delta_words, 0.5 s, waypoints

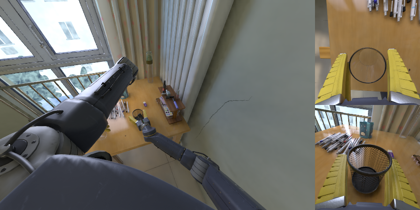R -163 684 517, -48 24 84, 87 0 50, 99. L -410 679 361, -15 94 31, 90 0 43, 97. Camera 734, 0 74 67, 100 0 0

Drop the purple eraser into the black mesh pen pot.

R right 30 up 23 near 50 tipaway 0 close 5 L right 11 up 56 near 9 tipaway 0 close 1
